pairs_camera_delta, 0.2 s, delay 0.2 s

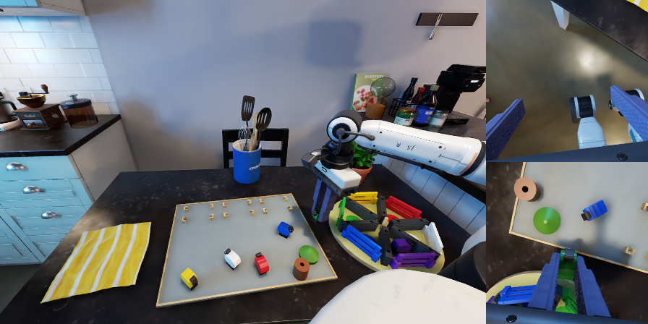R 218 145 559, 0 86 51, -29 -49 82, 21. L -362 268 186, 0 86 51, 74 -35 57, 128. Base. Head -42 31. Camera 526, 0 -86 -51

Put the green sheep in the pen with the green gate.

R: position x=+92 y=-21 z=+32 rotation rx=-0.1 ry=-22.8 rz=-13.8 grip=-21 | L: rotation rx=+0.0 ry=+0.0 rz=+0.1 | base forward=+0 left=+0 turn_left=+0.0
